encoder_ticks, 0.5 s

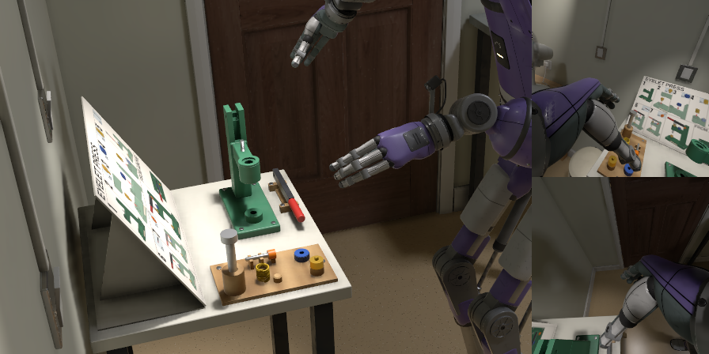R joints 134 33 -121 135 75 -101 -139, 416 -178 275, 62 3 -78, -27 -93 -24, 96, tips 15 -12 123, 21 106 124, 4 106 125, -13 107 122. L joints -5 23 -2 141 -11 -43 83, 426 199 215, 68 -45 -58, -69 -65 -31, 96, tips 15 12 123, 20 -106 124, 4 -99 125, -13 -104 122. Torso joints 469. Base. Camera 832 1398 904, -18 -86 -49, -97 24 -7
3571,2421,673,3583,2903,904,471,96,15,-12,123,21,106,124,4,106,125,-13,107,122,1994,2310,2030,3651,1926,1561,2994,96,15,12,123,20,-106,124,4,-99,125,-13,-104,122,469,0,0,2048

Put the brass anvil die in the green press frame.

3571,2421,673,3583,2903,904,470,96,15,-12,123,21,106,124,4,106,125,-13,107,122,1994,2310,2029,3651,1926,1561,2994,72,15,12,123,16,-106,124,6,-44,75,-10,-40,70,469,0,0,2048
